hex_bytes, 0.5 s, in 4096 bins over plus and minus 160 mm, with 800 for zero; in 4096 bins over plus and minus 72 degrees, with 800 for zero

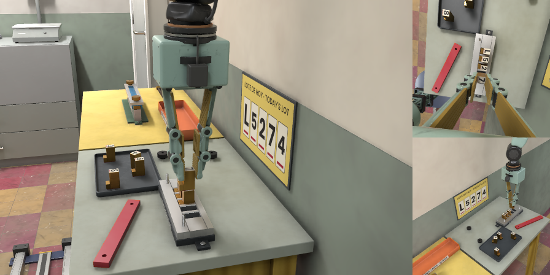R -32 324 714, -2 100 2, 96 2 28, 21. Camera 443, 0 35 94, 100 0 0

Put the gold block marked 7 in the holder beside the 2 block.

7D281F96D8027F3816E7F
